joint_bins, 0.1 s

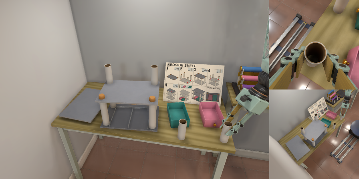R joints 57 55 136 -64 -32 -20, 460 -367 95, 44 20 -88, 41 -91 0, 43. Torso joints 218. Base. Camera 755 493 876, 22 -82 -54, -97 -23 -5

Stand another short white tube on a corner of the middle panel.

128 122 129 120 130 137 61 128 128 128 128
